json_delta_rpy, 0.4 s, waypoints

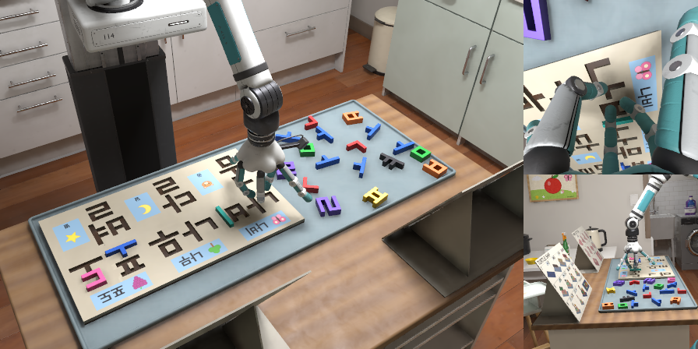R 611 156 868, 1 1 -100, 45 -89 0, 27, tips 0 -21 146, 109 -35 133, 13 18 146, -13 17 146, -112 -36 130. Base. Camera 1432 -268 1698, -68 35 -65, 45 89 1

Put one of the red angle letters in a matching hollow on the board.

{"arm": {"position": {"x": -1.8, "y": 136.5, "z": -14.8}, "rotation": {"roll": -0.6, "pitch": 0.2, "yaw": 29.2}, "thumb": {"thumb_x": 0.0, "thumb_y": 0.1, "thumb_z": 0.0}, "index": {"index_x": 4.0, "index_y": -2.0, "index_z": -4.0}, "middle": {"middle_x": 0.3, "middle_y": 0.3, "middle_z": 0.6}, "ring": {"ring_x": 0.3, "ring_y": -0.3, "ring_z": -0.2}, "little": {"little_x": -0.7, "little_y": -0.1, "little_z": -0.7}}, "base": {"forward": -0.1, "left": 0.2, "turn_left": 0.0}}
